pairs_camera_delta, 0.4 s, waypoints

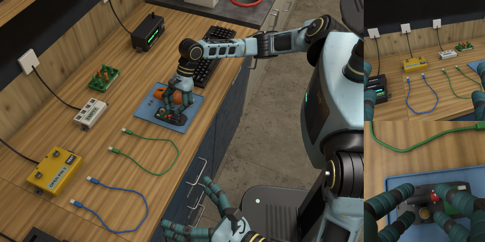R -26 -47 1183, -26 88 41, -85 -41 34, 21, tips 19 -18 131, 19 19 131, -19 19 131, -19 -19 131. L 16 180 676, -75 -37 55, 65 -55 52, 112, tips 19 66 131, 19 -66 131, -19 -66 131, -19 66 131. Base. Camera 960, -4 -62 -78

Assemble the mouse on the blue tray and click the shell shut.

R: position x=-1 y=-6 z=-4 rotation rx=+0.0 ry=+3.7 rz=+2.8 grip=-1 thumb thumb_x=+0 thumb_y=+1 thumb_z=+0 index index_x=+0 index_y=+0 index_z=+0 middle middle_x=+0 middle_y=+2 middle_z=+0 ring ring_x=+0 ring_y=+1 ring_z=+0 | L: position x=+0 y=+0 z=+0 | base forward=+0 left=+1 turn_left=+0.0
